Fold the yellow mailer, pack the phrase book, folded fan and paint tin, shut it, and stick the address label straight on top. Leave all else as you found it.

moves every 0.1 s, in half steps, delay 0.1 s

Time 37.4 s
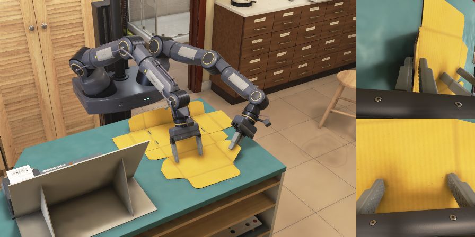C533 R515745567520590462412500453094e454661643 L557741578453565440440427469003e541692677

R496518506 L496504500
R490496517503500503500
R481476536506500504500
R467470560506500504500
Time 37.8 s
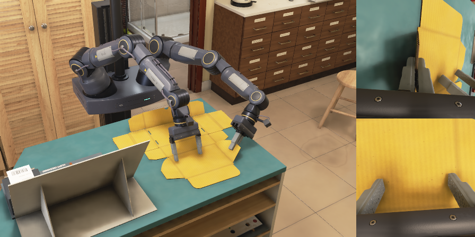C533 R514744570519591463412500453094e454660643 L557741577452564440440426469002e541692677

R456480580509500505497
R451494590510500504500
R450500593511500506500
R450500593511500506500
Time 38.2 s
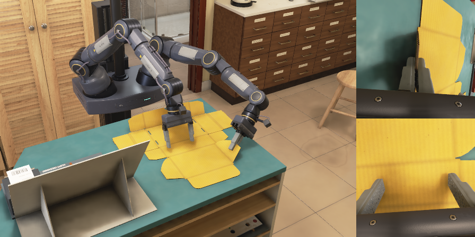C533 R505741587516594469412500453094e449646652 L557741577452564440440426469002e541692677

R451502590511500506496
R458514576509500505500
R467526560509500505500
R480528535
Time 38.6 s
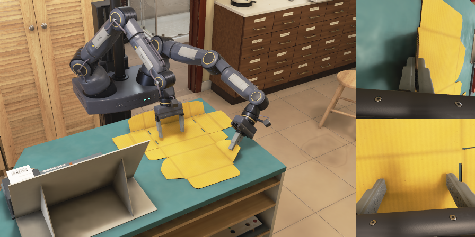C533 R496743605513596475412500453090e444637661 L557741577452564440440426469002e541692677

R492522512
R496512502
hold
R496512502
hold
L496500502
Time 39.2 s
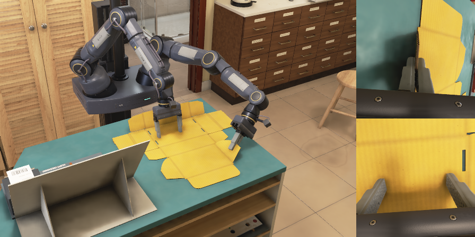C533 R495745608512596477412500453089e444637662 L557741577452564440440426469002e541692677

L495490498490500498500
L492476497480500498500
L493460503467502499500
L491448510458504498500
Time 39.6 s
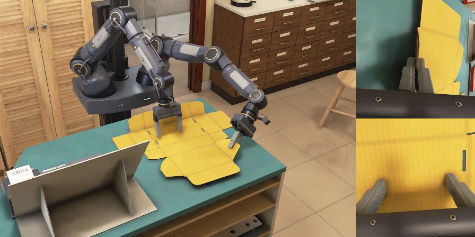C533 R495745607512596477411500454089e444637662 L557738577452558434439424478002e544689681

L489442520452504499500e551494580
L485438526447508498500
L482436534445512497500
L477436538443514498500
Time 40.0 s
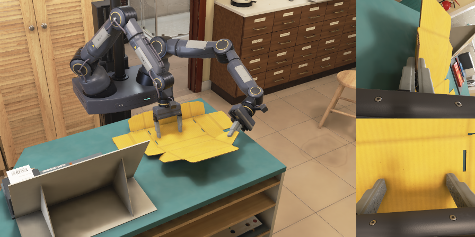C533 R495745607512596477412500453090e444637662 L554724582450526418436424515002e557688702

L473440544442518496500
L471446549444520496500
L468452553445524493500
L467458555446526490500
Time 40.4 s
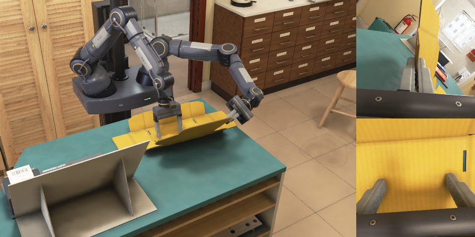C533 R495745607512596477411500453090e444637662 L550712593439493421437443553002e561700712

L464466559445526488500
L462472559449528487500
L462478559452530484500
L461484558454528483500
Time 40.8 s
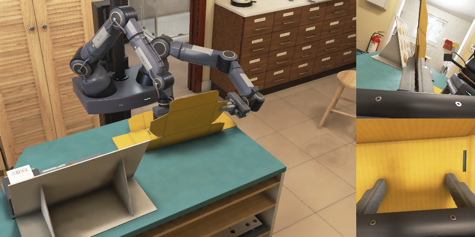C533 R495745607512596477411500454089e444637662 L545707604426474438444473578002e561708713

L462492555457524481500
R492508501 L466496549462520481500
R465478493 L472500536471514484500
R431448481499502503495 L476500525480510489500
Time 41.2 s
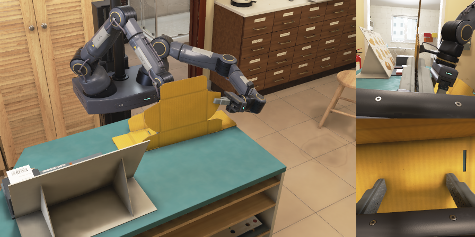C533 R494745608512597477412500453090e444637661 L539705615415469458454507589002e560712712

R411446468 L483502520485508489500
R401466461500500500490 L490504517487506490500
R396480455 L490506517487504490500
R394484454500500500485e438480476 L487506521484504487500
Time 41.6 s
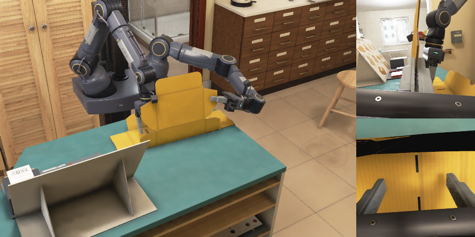C533 R474735600512597477411500454087e430628659 L536706619411470466459520589002e560713711

R395486458 L482508529477508482500
R393486456500500500495 L479512537471510478500
R392484455 L474516541467512473500
R402486459 L472522547465514469500
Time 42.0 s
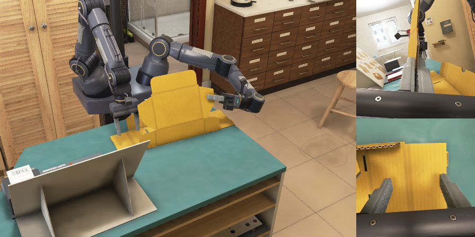C533 R448732589512596477412500453070e410623653 L532708627405477479470545584002e561713713

R437492475 L471530549464514465500
R479496492 L473536548462512466500
L475540543464510467500
L479540537468506470500
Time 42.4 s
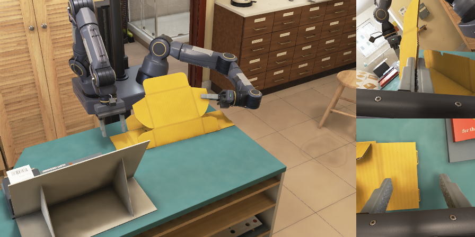C533 R440731586512597477411500453070e405623652 L526714637401493491489570571002e561711715

L487528525478504479500
L493514514490502487500
L501496497506498500500
L509476481521496515500
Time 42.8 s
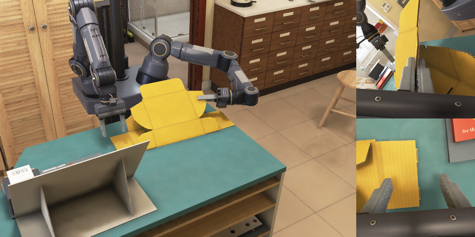C533 R440731586512597477411500454070e405623652 L524719641400504494500579561002e562710720

L519462462532492525500
L525456450541488530500e491508469
L527458445545484535500e493514473
L529462440546482537500
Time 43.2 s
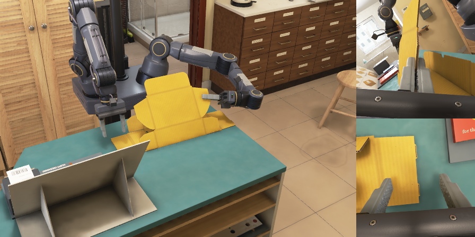C533 R440731586512597477411500454070e405623652 L530710630403484484478554581002e561712713

L536470431556478539500
L539476423563476541500
L542486419567474539500
L539496423564474534500
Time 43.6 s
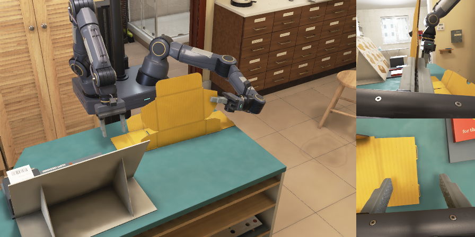C533 R440731586512597477411500454070e405623652 L539705614415469457454502589002e560712711

L533506434557476526500
L530512442550476520528
L523514451542478513500
L520516461534480509500
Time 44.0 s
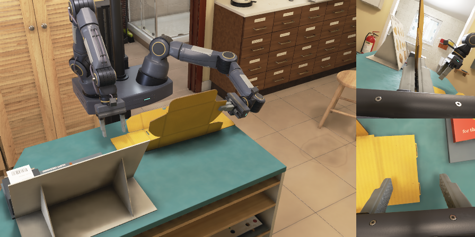C533 R440731586512597477411500454070e405623652 L545707601428476435444465575002e561708712

L510510478519488505500
L502502495507496501500
hold
hold
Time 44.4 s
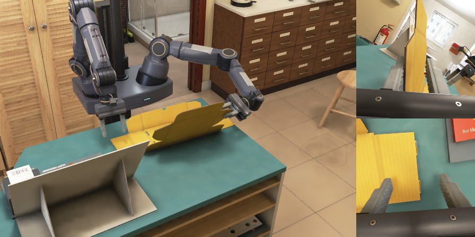C533 R440731586512597477411500454070e405623652 L547709597433482428441454566030e561704712

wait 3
L496498502
R496498502
L496498502
hold
hold
R525500513 L519496518502500499500
R555502522 L543496534507498501497
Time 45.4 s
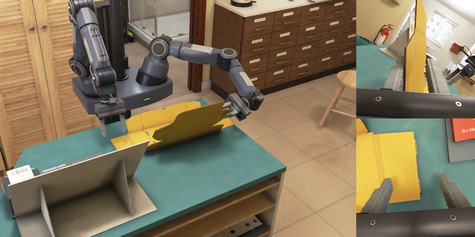C533 R440731586512597477411500454070e405623652 L547709597433482428441454566030e561704713

R579504532 L552506541520496500500
R589504536 L547520539535498500500
R594504538 L530530529546498500494
R594504538 L514538518549498499491
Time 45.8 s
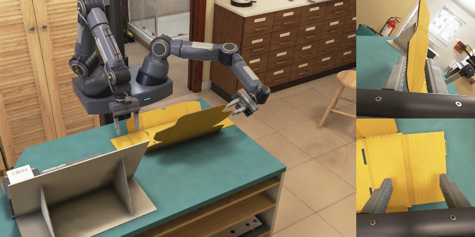C533 R456732592512597477411500454070e415624655 L557711605434493425440444557027e563698719

R594504538500500500500 L504542514551500498500
R592506537 L500542511551500498495
R586512533 L500540511551498498500
R579522532 L499540513551498498496
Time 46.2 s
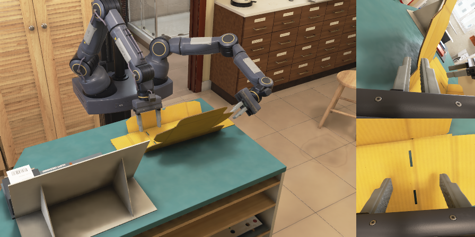C533 R478733600511597477411499454070e429628659 L560721608435523428439427532013e562686718

R560538529 L499540513551500498500
R544550523 L500542515553500497500
R523542512 L500540515553498497500
R504528505 L498538516551498498492
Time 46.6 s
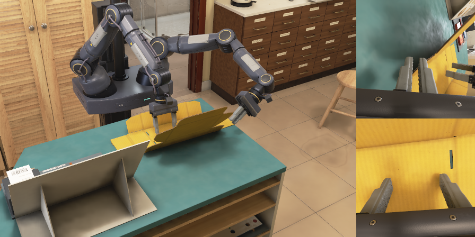C533 R493742606511597477411499454070e442636661 L561732612436553444438422496008e557677707

R496522502 L497536519549500499500
R496520500 L499536518549500499500
R496516500 L499520509530500498500
L499506503511500500500
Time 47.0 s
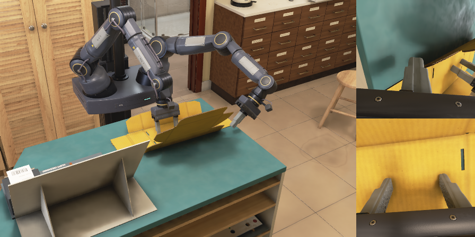C533 R493745606512596477411500454069e443637660 L561739615437570466437429469000e553679696

L498500501
hold
hold
hold
hold
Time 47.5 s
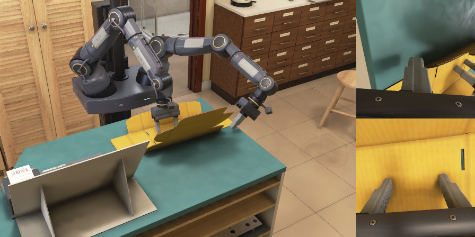C533 R493745606512596477411500454069e443637660 L561740615437571468437429467000e552680696

L499498498
hold
hold
hold
L475504493500498500500
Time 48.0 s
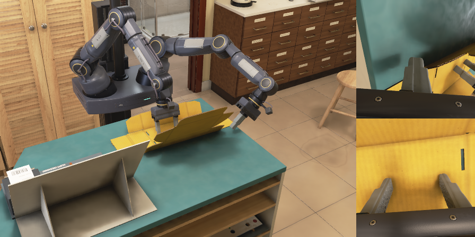C533 R493745606512597477411500454069e443637660 L561740615437571468437429467000e552680695

L451508486500496500500
L435504491500496500500
L429496502500496500500e501458532
L437480520
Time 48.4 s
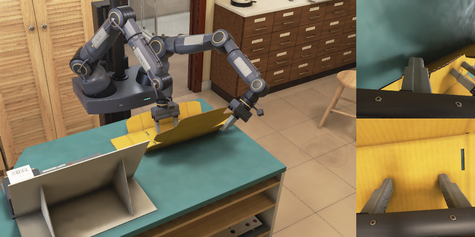C533 R493745606512597477411500454069e443637660 L550741613438571466438429466000e552675698

L442466531
L436468527500500500500
L435470517
L433476500
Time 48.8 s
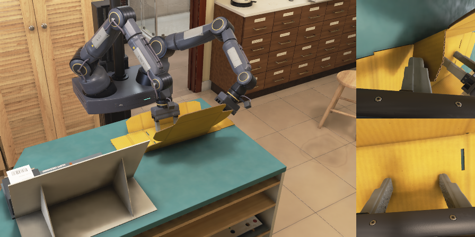C533 R493745606512597477411500454069e443637660 L537735619439571465438429465000e551663707

L432486483
L438498466
L452508458
L472508470
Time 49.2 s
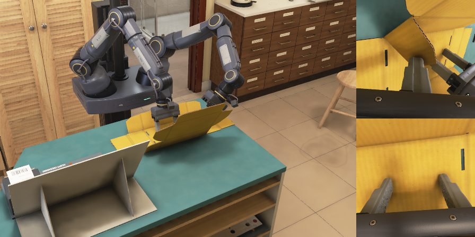C533 R493745606512597477411500454069e443637660 L523734613438571465438429465000e547659703

L497500493
L530490529
L554484562
L565488577
